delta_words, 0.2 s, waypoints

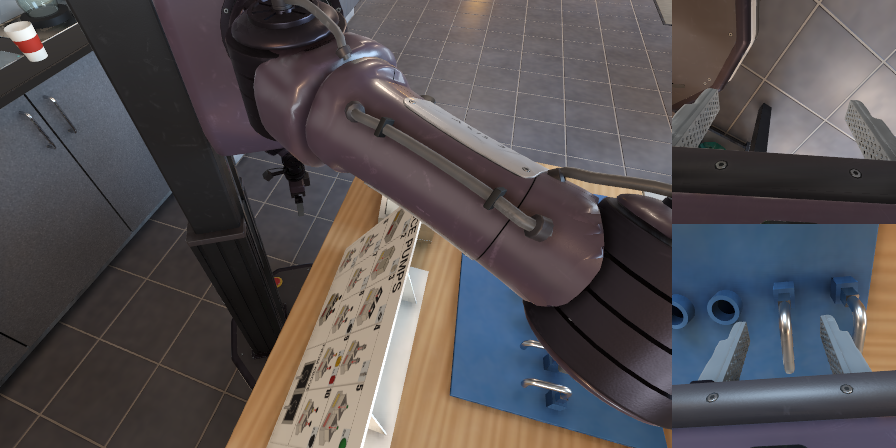R 362 605 212, -1 100 0, -28 0 -96, 61. L -159 934 853, 0 100 0, -19 0 98, 110. Base. Camera 1478, -2 78 62, 100 3 0

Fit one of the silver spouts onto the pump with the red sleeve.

R down 16 tipaway 0 close 22 L right 0 tipaway 0 B500500500
